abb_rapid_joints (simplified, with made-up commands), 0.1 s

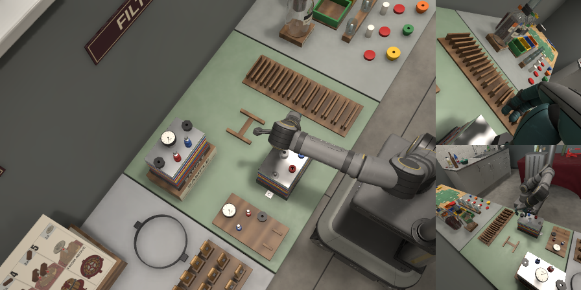R joints 95 -46 99 82 8 89 90, 441 146 958, -1 0 -100, 12 -99 0, 43, tips 12 10 104, 19 66 105, 3 67 105. Torso joints 430. Base. Camera 220 682 2215, 28 -28 -92, -83 -56 -8
MoveAbsJ [95.3,-46.0,99.3,82.2,8.4,89.1,90.3], v10, fine, tool0;
g_MoveTo 43.1;
Set_thumb [11.7,10.5,104.0];
Set_index [18.7,65.9,105.4];
Set_middle [3.0,66.5,105.4];
Set_torso [430.1];
Set_base [0.0,0.0,0.0];

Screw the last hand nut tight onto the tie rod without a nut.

MoveAbsJ [93.5,-40.6,103.8,83.6,4.9,70.6,69.2], v300, fine, tool0;
Set_thumb [12.5,11.5,104.1];
Set_index [18.8,66.1,105.4];
Set_middle [3.1,66.7,105.3];
Set_base [-0.1,-0.1,0.0];
